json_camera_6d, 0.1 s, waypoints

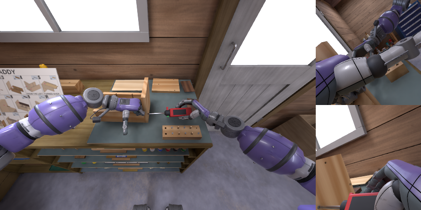R 103 30 519, -87 24 42, -7 -93 37, 36, tips 5 18 124, 21 66 123, 4 70 123, -13 73 121. L -74 57 517, 43 55 72, -90 34 28, 6, tips 123 -19 41, 20 -42 64, 8 -38 55, -10 -37 57. Base. Head 0 49. Camera 500, 0 -66 -75
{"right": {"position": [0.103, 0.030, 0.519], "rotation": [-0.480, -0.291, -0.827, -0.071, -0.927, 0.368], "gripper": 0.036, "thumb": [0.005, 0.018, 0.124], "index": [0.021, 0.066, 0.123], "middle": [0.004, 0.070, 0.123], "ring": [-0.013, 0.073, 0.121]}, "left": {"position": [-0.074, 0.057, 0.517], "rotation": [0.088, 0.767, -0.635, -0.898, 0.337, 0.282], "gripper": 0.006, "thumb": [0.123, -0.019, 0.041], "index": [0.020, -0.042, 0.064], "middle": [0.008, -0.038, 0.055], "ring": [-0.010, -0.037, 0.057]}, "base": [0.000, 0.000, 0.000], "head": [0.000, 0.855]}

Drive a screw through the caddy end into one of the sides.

{"right": {"position": [0.090, 0.037, 0.518], "rotation": [-0.468, -0.297, -0.832, -0.105, -0.916, 0.387], "gripper": 0.021, "thumb": [0.017, 0.058, 0.111], "index": [0.020, 0.051, 0.119], "middle": [0.005, 0.060, 0.121], "ring": [-0.012, 0.068, 0.121]}, "left": {"position": [-0.065, 0.067, 0.527], "rotation": [0.075, 0.754, -0.653, -0.912, 0.317, 0.262], "gripper": 0.006, "thumb": [0.124, -0.019, 0.041], "index": [0.020, -0.042, 0.064], "middle": [0.004, -0.039, 0.061], "ring": [-0.010, -0.038, 0.058]}, "base": [0.000, 0.000, 0.000], "head": [-0.002, 0.852]}
